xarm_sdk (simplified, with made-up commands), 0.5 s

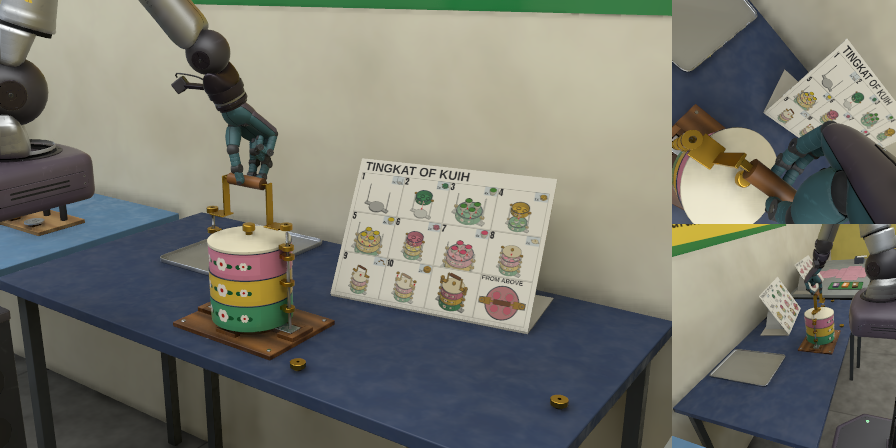R 363 -238 294, -27 -20 -94, 96 -3 -27, 17, tips 15 30 124, 24 61 126, 6 62 125, -10 42 56, -22 42 51. Base. Camera -694 -1255 659, 76 58 -30, 61 -79 -1
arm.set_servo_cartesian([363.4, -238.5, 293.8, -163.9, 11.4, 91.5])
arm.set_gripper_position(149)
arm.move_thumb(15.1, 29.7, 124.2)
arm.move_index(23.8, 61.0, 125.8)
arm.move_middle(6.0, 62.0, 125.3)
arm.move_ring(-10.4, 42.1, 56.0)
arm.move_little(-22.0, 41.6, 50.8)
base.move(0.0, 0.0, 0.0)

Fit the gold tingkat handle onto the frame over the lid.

arm.set_servo_cartesian([364.3, -239.4, 278.1, -163.8, 11.4, 91.4])
arm.set_gripper_position(19)
arm.move_thumb(16.3, 46.5, 119.4)
arm.move_index(22.5, 51.7, 122.7)
arm.move_middle(5.9, 54.3, 122.2)
arm.move_ring(-10.7, 42.4, 55.8)
arm.move_little(-21.6, 41.6, 50.6)
base.move(0.0, 0.1, 0.0)
